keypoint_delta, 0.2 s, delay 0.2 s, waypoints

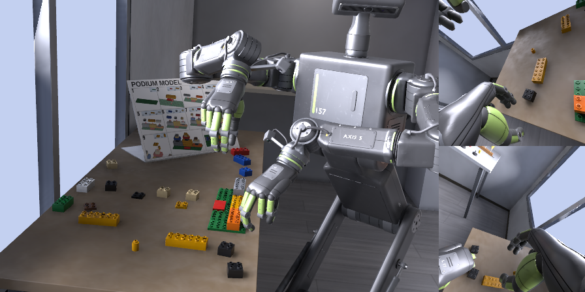R 35 291 1058, 1 100 0, -39 0 -92, 46, tips 15 16 124, 24 77 125, 6 77 125, -10 40 66, -21 39 59. L 122 470 1061, -1 100 0, 80 0 60, 46, tips 15 -16 124, 24 -77 125, 7 -77 125, -10 -40 66, -21 -40 59. Base. Camera 1293, 2 27 96, 100 -6 0

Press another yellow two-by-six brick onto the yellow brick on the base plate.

R501500501497501493501499501t500501500m500500500r500500499l500500499 L500500499496500499504500503t500500500i500500500m500500500l500500500 B500473554
